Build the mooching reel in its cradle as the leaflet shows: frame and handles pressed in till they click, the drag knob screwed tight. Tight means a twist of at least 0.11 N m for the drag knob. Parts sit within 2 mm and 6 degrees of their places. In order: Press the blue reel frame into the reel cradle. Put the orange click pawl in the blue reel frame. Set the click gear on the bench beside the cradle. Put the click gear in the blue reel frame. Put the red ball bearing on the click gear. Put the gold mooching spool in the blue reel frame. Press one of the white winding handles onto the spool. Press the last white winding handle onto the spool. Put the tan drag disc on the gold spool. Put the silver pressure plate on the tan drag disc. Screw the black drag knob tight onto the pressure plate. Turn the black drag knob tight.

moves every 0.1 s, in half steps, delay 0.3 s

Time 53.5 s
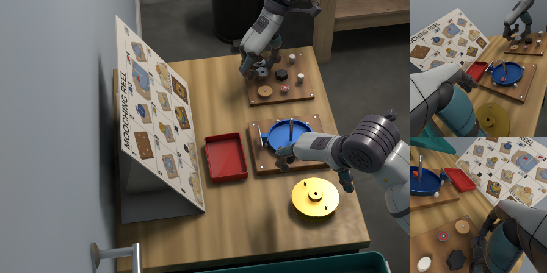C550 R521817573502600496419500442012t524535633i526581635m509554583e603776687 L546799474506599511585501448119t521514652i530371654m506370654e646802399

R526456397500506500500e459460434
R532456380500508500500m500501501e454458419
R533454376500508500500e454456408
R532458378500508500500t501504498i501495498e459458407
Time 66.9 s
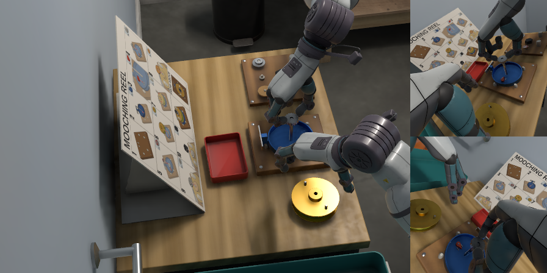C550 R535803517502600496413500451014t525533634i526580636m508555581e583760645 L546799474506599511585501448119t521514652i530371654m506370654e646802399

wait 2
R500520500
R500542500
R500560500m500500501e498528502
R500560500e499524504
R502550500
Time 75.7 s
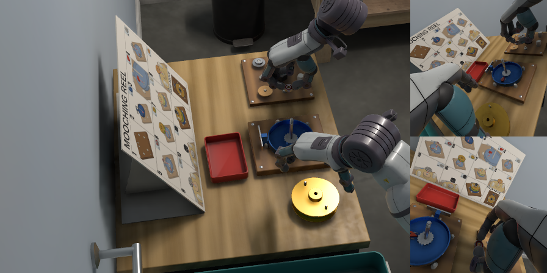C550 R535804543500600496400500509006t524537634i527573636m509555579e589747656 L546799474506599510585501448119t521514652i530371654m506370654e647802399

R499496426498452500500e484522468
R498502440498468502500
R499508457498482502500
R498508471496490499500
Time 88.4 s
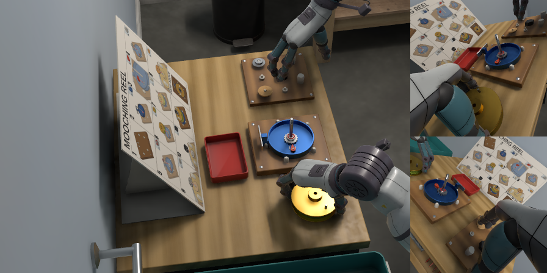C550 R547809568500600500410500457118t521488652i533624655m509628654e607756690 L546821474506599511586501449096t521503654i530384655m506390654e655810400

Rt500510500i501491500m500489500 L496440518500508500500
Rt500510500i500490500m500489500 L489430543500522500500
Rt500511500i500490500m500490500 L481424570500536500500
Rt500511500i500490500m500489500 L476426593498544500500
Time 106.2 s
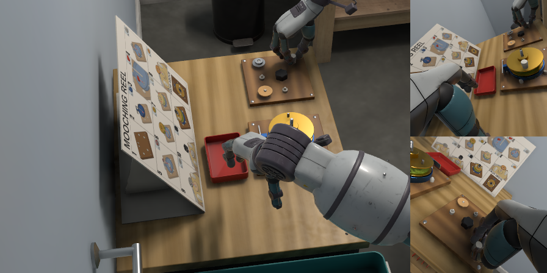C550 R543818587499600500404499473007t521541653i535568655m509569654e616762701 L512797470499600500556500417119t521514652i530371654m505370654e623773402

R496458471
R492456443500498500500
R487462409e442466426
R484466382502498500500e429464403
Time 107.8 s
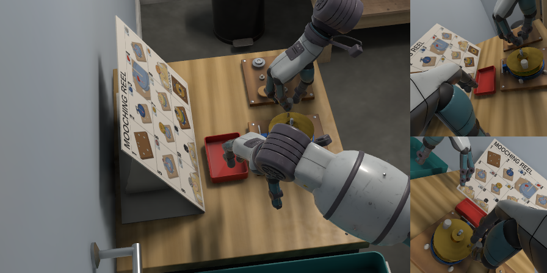C550 R535800528500600500405500470006t521542653i534568655m509568654e587746650 L512797470499600500556500417119t521514652i530371654m505370654e623773402

hold
hold
hold
hold
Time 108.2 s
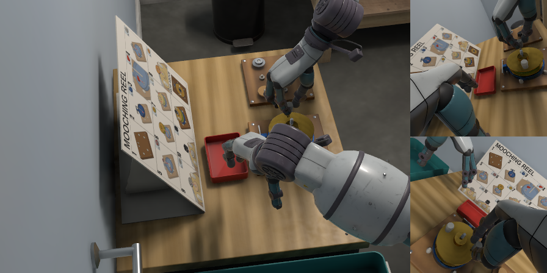C550 R535800526500600500405500470006t521542653i534568655m509568654e586747648 L512797470499600500556500417119t521514652i530371654m505370654e623773402

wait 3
R500504500498500502500
R498506498493500503500
R498510498
R500512500
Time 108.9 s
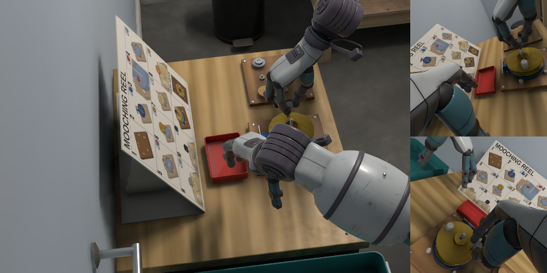C550 R535800526499600500405499470006t521542653i534568655m509568654e587747648 L512797470499600500556500417119t521514652i530371654m505370654e623773402

R500514500
R500512500
hold
hold
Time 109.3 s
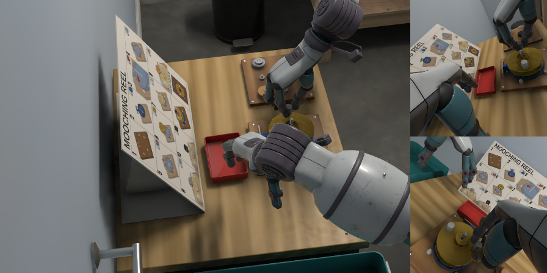C550 R535802526498600497405498470006t521542653i534568655m509568654e586749649 L512797470499600500556500417119t521514652i530371654m505370654e623773402

hold
hold
R500506500
R500512500
R500516500
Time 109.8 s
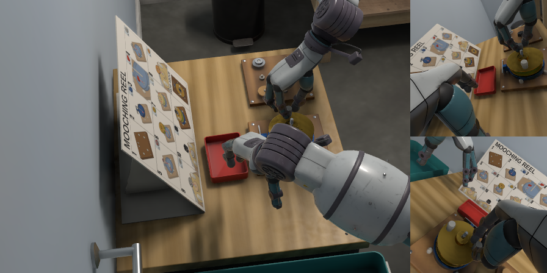C550 R535803526498600497405498470006t521542653i534568655m509568654e586750649 L512797470499600500556500417119t521514652i530371654m505370654e623773402

R500514500
R500518500e500504502
R500520500500500500500e500504502
R500520500
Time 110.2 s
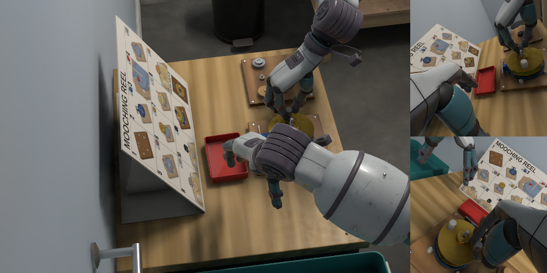C550 R535805526498600497405497470006t521542653i534568655m509568654e586751649 L512797470499600500556500417119t521514652i530371654m505370654e623773402

hold
R498512500
R498506500
R498502498
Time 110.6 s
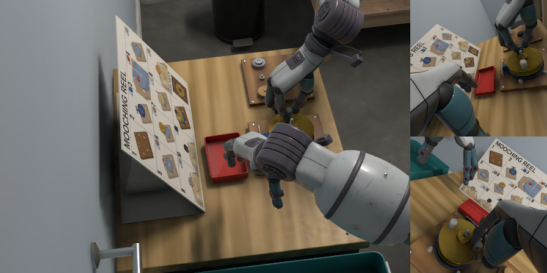C550 R535805526498600497405497470005t521542653i534568655m508568653e586751650 L513797470499600500556500417119t521514652i530371654m505370654e623774402

R498498498
hold
R500498500
Rt503517495i497490497m500494497
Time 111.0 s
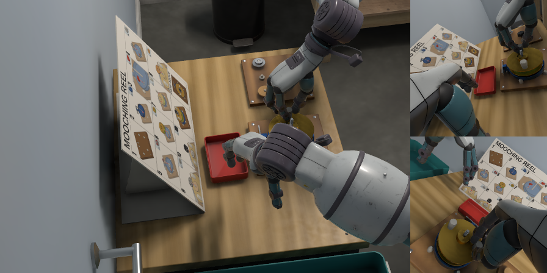C550 R535805526498600497405497470006t521542653i534568655m508568653e586751650 L512797470499600500556500417119t521514652i530371654m505370654e623774402

hold
Rt502516495
hold
Ri498489496
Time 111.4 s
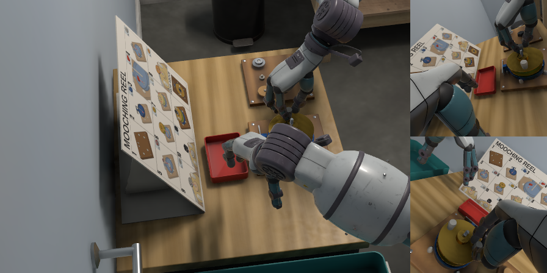C550 R535805526498600497405497470006t521542653i534568655m509569654e586751649 L512797470499600500556500417119t521514652i530371654m505370654e623774402

Rt502511497i499493497m500496498
R500502500t500502500i499498500m500499500
Rt500499500i499501500m500501500
Ri499501500
Rt500500499m500501500
R500502500t500499500i500501500m500501500
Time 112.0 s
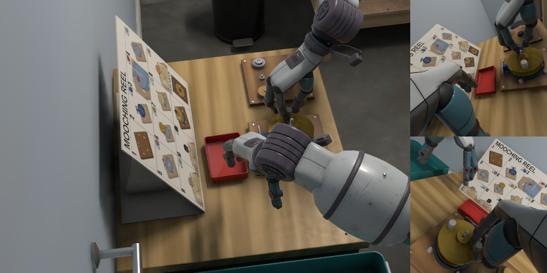C550 R535805526498600497405497470009t520540653i534569656m509569654e586751650 L512797470499600500556500417119t521514652i530371654m505370654e623774402

R500500500t500496500i500504500m500504500
R500490500t501492500i500510499m500510500
R500480500t501491500i499517499m500515500
R500472502t501490500i500513499m500513500
R499468504t500493500i500508499m500509500e505480503
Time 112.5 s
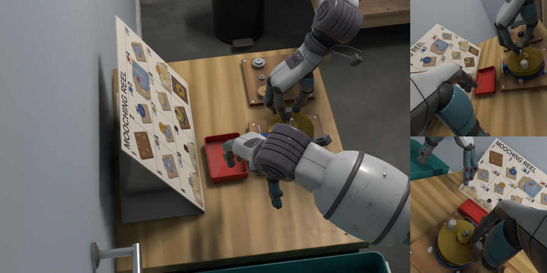C550 R535805526498600497405497470015t520537653i534573656m509573654e586751650 L512797470499600500556500417119t521514652i530371654m505370654e623774402

R499462506i500503500e507474504
R499462504t500499500i500501500
R502480502t500502500
hold
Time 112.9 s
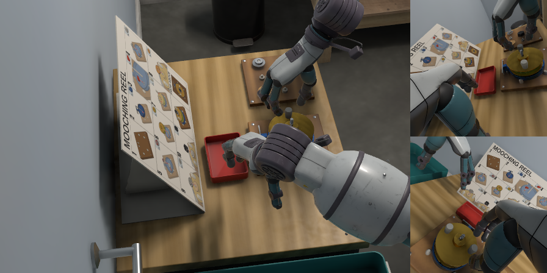C550 R534798526498600497405497470041t521526653i534588654m509588654e587748650 L512797470499600500556500417119t521514652i530371654m505370654e623773402

hold
hold
hold
hold
hold
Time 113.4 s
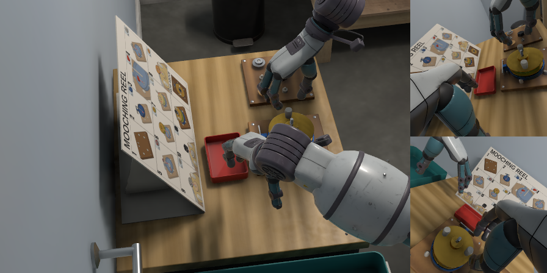C550 R535795527498600497405497470040t521528653i534588654m509589654e588745650 L512797470499600500556500417119t521514652i530371654m505370654e623773402

hold
Rt500499501i500502501m500499500
Rt500490502i498512503m499489495
Rt500476502i496527502m498474475
Rt500467500i491532499m499468451
Rt501473498i493527496m501479452
Rt501482496i493514496m501493472
Rm501500487
hold
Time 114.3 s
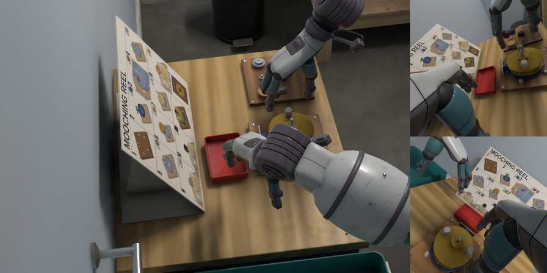C550 R535795527498600497405497470063t521505656i529615657m507561626e588745650 L512797470499600500556500417119t521514652i530371654m505370654e623773402

Rm500500496
hold
hold
Rt500499500
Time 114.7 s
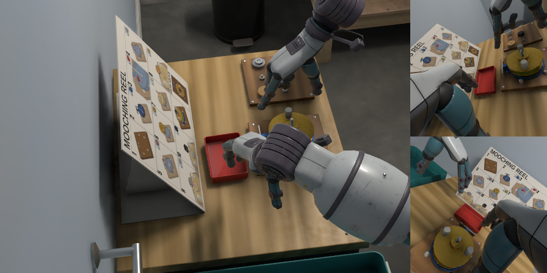C550 R535795527498600497405497470083t522487652i522627654m509554595e588745650 L512797470499600500556500417119t521514652i530371654m505370654e623773402

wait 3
R496506511500506500500t499509502i499497501
R491514525500514500500t499512502i499494501
R486522536500520500500t500514501i500491501
R484528544502524498500t500512500i500491500
R480534553502530498500t500510500i500495499e505500515
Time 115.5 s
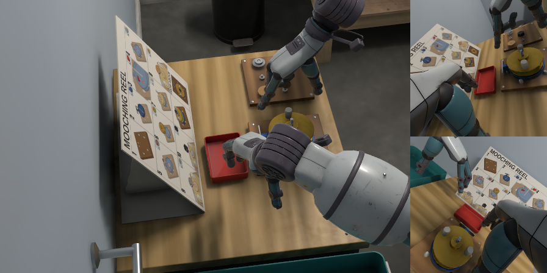C550 R534795528498600497404497471082t522488652i522626654m508554593e588745650 L512797470499600500556500417119t521514652i530371654m505370654e623773402

R476540562502536498500t500510500i500497498
R476542566502538498500t501509498i500496499
R475544568502538498500t501510491i500493499
R477538559502534498500t502510485i500491495
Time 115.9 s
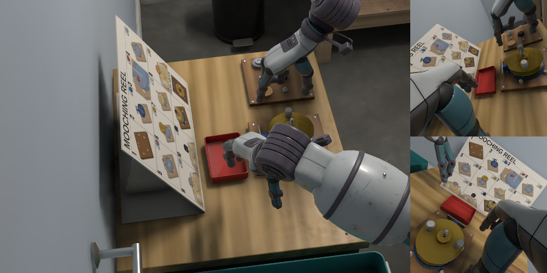C550 R531801537499600498401498488058t521504653i522612656m508554593e588747654 L512797470499600500556500417119t521514652i530371654m505370654e623773402

R481532549502528498500t500502494i501490490e502504509
R486524538502522500500t500500498
R489516530502518500500t500501497i501496492
R493514523502514498500t500505495i499500501
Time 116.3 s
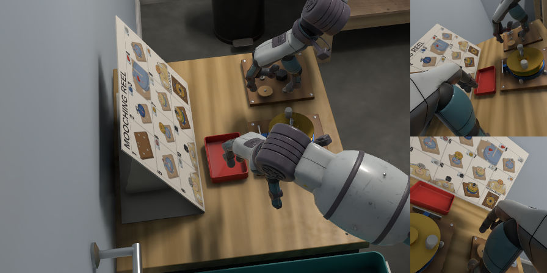C550 R526809550499600498401500515040t523519645i522604653m508554593e589750658 L512797470499600500556500417119t521514652i530371654m505370654e623773402

R492512519502510498500t501507495i500497502m500500498
R493510515502508500500t500500499i500500499m500501500
R496508511502508500500t500502500i501495496m500500499
R499504506t500506500i501491496m500500496
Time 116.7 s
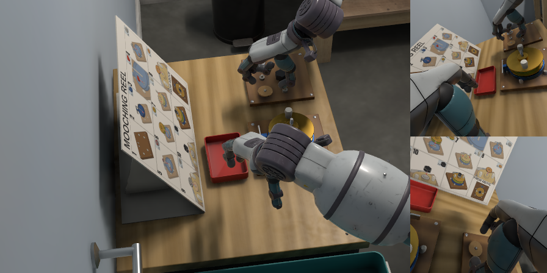C550 R524814557500600499404500528034t523521640i523597644m508554593e589751659 L512797470499600500556500417119t521514652i530371654m505370654e623773402

Rt500510499i501489498
Rt501506499i501494499m500500496
R500500500t501501499i500500499m500500496
Rt500490501i499510499m500500505
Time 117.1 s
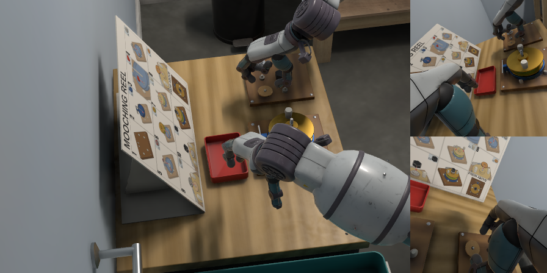C550 R523815560500600500406500533024t523527638i524589642m508554590e589752659 L512797470499600500556500417119t521514652i530371654m505370654e623773402

hold
Rt500494498
R500516500t500502495i501498495
R500536500t500505496i501496495
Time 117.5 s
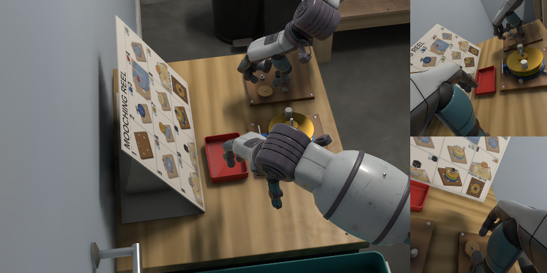C550 R523815560500600500406500533023t524528638i524589641m508554587e589752659 L512797470499600500556500417119t521514652i530371654m505370654e623773402

R500544500i501496496e496518499
R500538500t500502499i500497499
R500526500i501495500
R500516500i501495500
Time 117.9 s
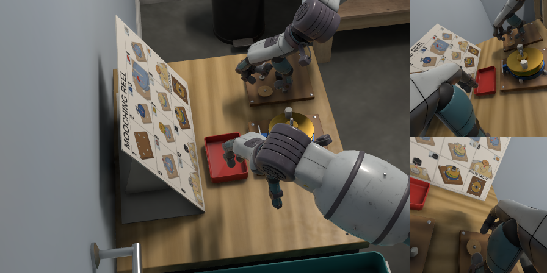C550 R523819560500600500406500533027t524525634i524592636m508554593e589754659 L512797470499600500556500417119t521514652i530371654m505370654e623773402

R500508500t501503500i501495500
Rt500504500i500495500
R500500500t500504500i500495500
Rt500501499i500498499
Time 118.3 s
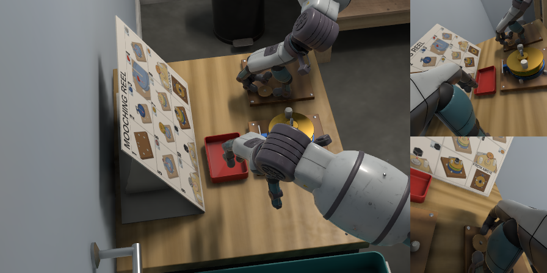C550 R523825560500600500406500533023t524527633i525586635m508554593e588756659 L512797470499600500556500417119t521514652i530371654m505370654e623773402

Rt501503499i501496498m500500497
Rt501506498i501494497m500499496
Rm500500496
Rt500507498i501492498m500500496
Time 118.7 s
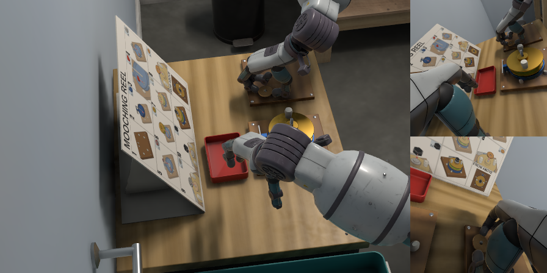C550 R523825560500600500406500533019t524529634i525584636m508554593e588756659 L512797470499600500556500417119t521514652i530371654m505370654e623773402

Rm500500496
Rm500500496
Rm500500496
hold
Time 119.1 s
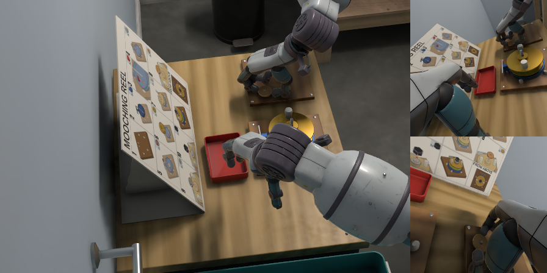C550 R523825560500600500406500533018t525531633i526583635m508554588e588757659 L512797470499600500556500417119t521514652i530371654m505370654e623773402

Rm501500496
hold
R500496500
R500488500m500501498
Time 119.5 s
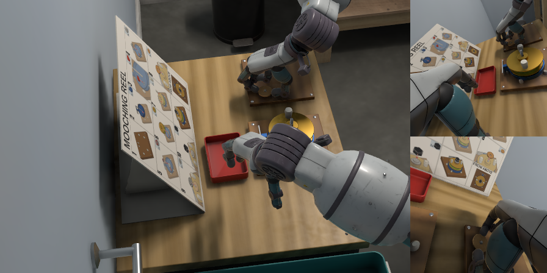C550 R523825560500600500406500533017t524531633i525583636m508554583e588757659 L512797470499600500556500417119t521514652i530371654m505370654e623773402

R500476500
R500466498
R505458487500494500500e503472495
R511452466500484500500
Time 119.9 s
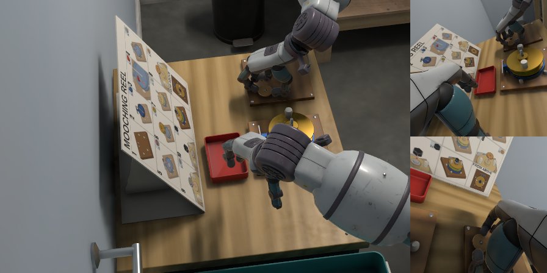C550 R523824560500600500406500533017t524531633i525583636m509555580e588756659 L512797470499600500556500417119t521514652i530371654m505370654e623773402

R520444437500472500500
R528442408500462500500
R532442390500456500500e490474453
R533448386500454500500e489476446
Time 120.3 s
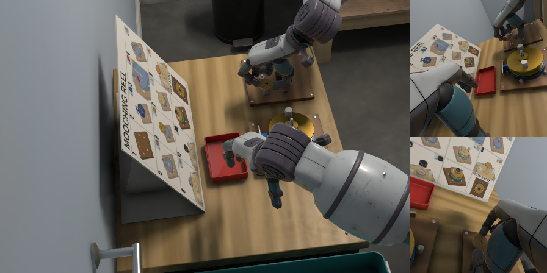C550 R524815557500600500404500528018t524531633i525583636m509555579e589751658 L512797470499600500556500417119t521514652i530371654m505370654e623773402

R531462396500460500500e489482446
R527482414498472500500e488496450
R518494434498482500500
R514506454498490500500
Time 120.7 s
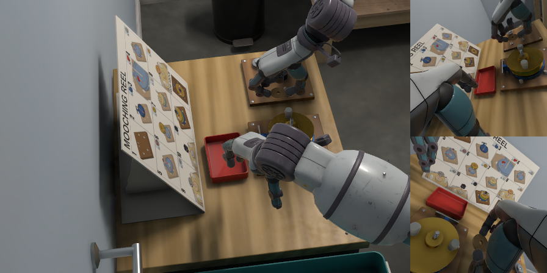C550 R530804536500600501400500499018t524531633i525583636m509555579e587746648 L512797470499600500556500417119t521514652i530371654m505370654e623773402

R510508465498494500500
R507508477498496500500
R505506485
hold
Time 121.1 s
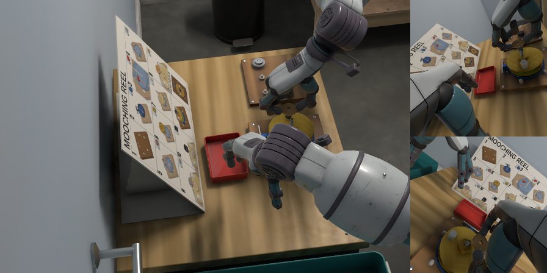C550 R534802521500600501401500484018t524531633i525583636m509555579e585746639 L512797470499600500556500417119t521514652i530371654m505370654e623773402

R500500500
hold
hold
hold
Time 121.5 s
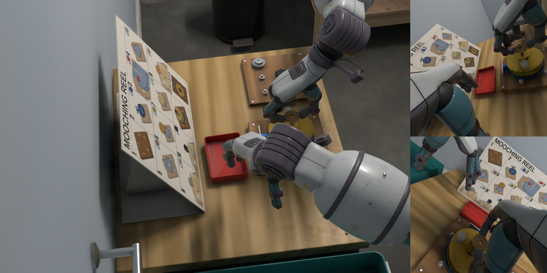C550 R535803517500600500402500482018t524531633i525583636m509555579e584747636 L512797470499600500556500417119t521514652i530371654m505370654e623773402

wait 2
R500502500
R500506500
R500510498
R500512498
R500512500
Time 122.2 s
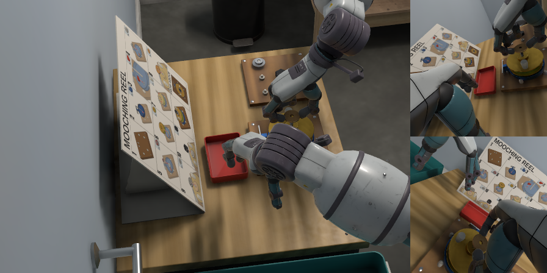C550 R535803517500600500402500482018t524531633i525583636m509555579e584747636 L512797470499600500556500417119t521514652i530371654m505370654e623773402

R500512500
R500508500
R500504500
hold
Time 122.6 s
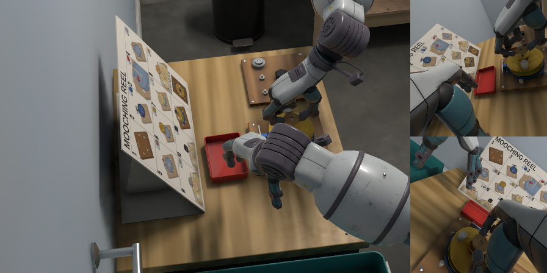C550 R535805517500600500402500482018t524531633i525583636m509555579e583748636 L512797470499600500556500417119t521514652i530371654m505370654e623773402

hold
R500502500
R500510500e500500502
R500518500e500502500
R500518500
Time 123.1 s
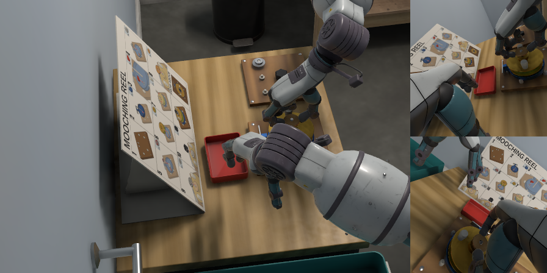C550 R535806517500600500402500482018t524531633i525583636m509555579e583749636 L512797470499600500556500417119t521514652i530371654m505370654e623773402

R500514500
R500508500
R500502500
hold
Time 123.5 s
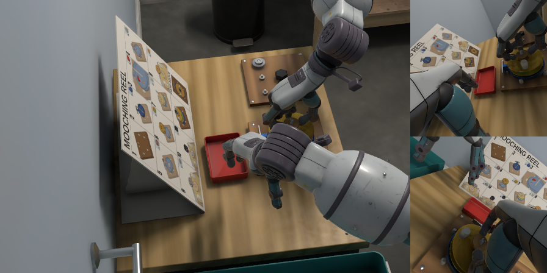C550 R535809517500600500402500482018t524531633i525583636m509555579e583749636 L512797470499600500556500417119t521514652i530371654m505370654e623773402

hold
hold
hold
hold
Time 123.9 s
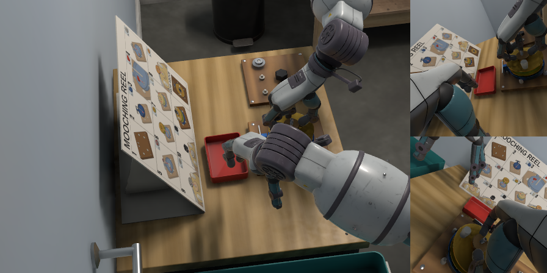C550 R535810517500600500402500482018t524531633i525583636m509555579e583750636 L512797470499600500556500417119t521514652i530371654m505370654e623773402

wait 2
Rt499504499i501494498
R500498500t500501500i500498500
Rt500499500i500501500
hold
Rt500499499
R500498500t500499500i500501500
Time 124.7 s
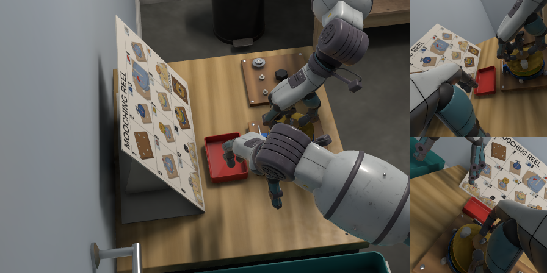C550 R535810517500600500402500482019t524531634i525584636m509555579e583750636 L512797470499600500556500417119t521514652i530371654m505370654e623773402

R500488500t500496500i499503499
R500474502t500492501i499508499m500499505
R498460508t498491506i498510504m500500507
R496452520t498494506i498508506m499501509e509476516
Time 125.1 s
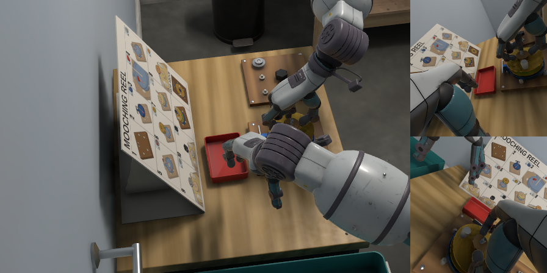C550 R535809517500600500402500482021t524529634i525586636m509555579e583750636 L512797470499600500556500417119t521514652i530371654m505370654e623773402

R486462554t498498503m499500508e515480546
R478482591t500500501m500499506e522492580
R472504621t500500501m500499504e528512608
R470520631e531524611
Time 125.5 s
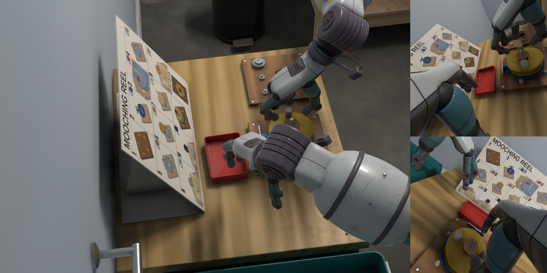C550 R535801520500600500402500482036t522520639i523597640m509555587e584747638 L512797470499600500556500417119t521514652i530371654m505370654e623773402

R470528631t501500500e538526610
R470530629e541532605
R468532628e546532602
R469530626e546528590
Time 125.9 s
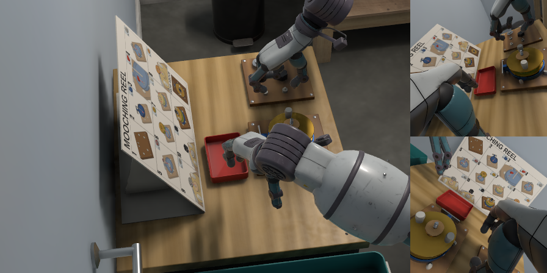C550 R529802545500600500402500482035t522520640i523597641m508554592e590748658 L512797470499600500556501417119t521514652i530371654m505370654e623773402

R474528611500500500500e545522577
R478522591
R484514566
R489514549
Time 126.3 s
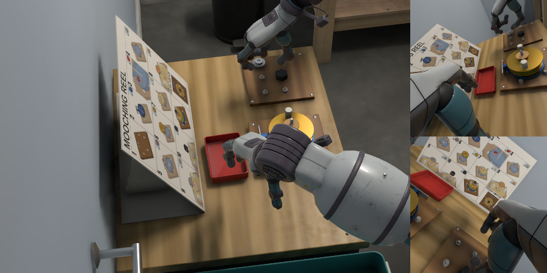C550 R523809571500600500402500482035t523520640i523597641m508554592e599754678 L512797470499600500556501417119t521514652i530371654m505370654e623773402

R493508533
R495506525
R497502514
hold
